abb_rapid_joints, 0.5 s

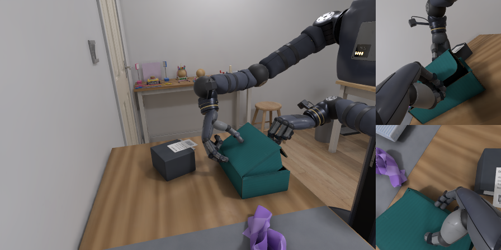R joints 59 11 -50 53 74 -79 36, 600 1 88, -60 49 -63, 78 22 -58, 61, tips 17 6 124, 23 81 126, 5 83 126, -10 40 66, -21 39 60. L joints 51 22 -101 119 -25 -97 96, 456 0 78, 56 -3 -83, -83 5 -56, 0, tips 17 -41 124, 23 -51 125, 5 -43 120, -10 -41 60, -22 -40 55. Torso joints 713. Base. Camera 858 549 413, -21 -91 -37, -97 25 -7
T_ROB_R: MoveAbsJ [58.5,10.5,-49.6,53.0,73.8,-79.3,35.9], vmax, fine, tool0;
T_ROB_R: g_MoveTo 60.9;
T_ROB_R: Set_thumb [16.8,5.8,124.3];
T_ROB_R: Set_index [23.2,80.5,125.7];
T_ROB_R: Set_middle [5.2,82.8,125.6];
T_ROB_R: Set_ring [-10.3,40.2,66.0];
T_ROB_R: Set_little [-21.2,39.3,59.7];
T_ROB_L: MoveAbsJ [50.8,22.3,-101.2,118.8,-24.8,-96.6,95.5], vmax, fine, tool0;
T_ROB_L: g_MoveTo 0.0;
T_ROB_L: Set_thumb [16.6,-41.3,123.7];
T_ROB_L: Set_index [23.5,-51.1,125.2];
T_ROB_L: Set_middle [5.0,-43.2,120.3];
T_ROB_L: Set_ring [-9.6,-40.9,60.0];
T_ROB_L: Set_little [-21.6,-40.5,55.0];
Set_torso [713.2];
Set_base [0.0,0.0,0.0];

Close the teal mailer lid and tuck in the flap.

T_ROB_R: MoveAbsJ [58.3,10.4,-49.7,53.0,73.9,-79.5,36.0], vmax, fine, tool0;
T_ROB_R: g_MoveTo 44.4;
T_ROB_R: Set_thumb [14.2,11.1,124.3];
T_ROB_R: Set_index [23.2,83.0,125.2];
T_ROB_R: Set_middle [5.8,73.8,123.2];
T_ROB_R: Set_ring [-10.3,40.2,65.8];
T_ROB_R: Set_little [-21.6,39.3,59.6];
T_ROB_L: MoveAbsJ [51.6,22.3,-100.6,115.8,-26.7,-93.6,96.5], vmax, fine, tool0;
T_ROB_L: Set_thumb [16.4,-43.9,122.9];
T_ROB_L: Set_index [23.6,-49.8,125.1];
T_ROB_L: Set_middle [5.3,-52.1,124.8];
T_ROB_L: Set_ring [-9.7,-41.0,59.3];
T_ROB_L: Set_little [-21.3,-40.4,55.2];
Set_base [-0.1,0.0,0.0];
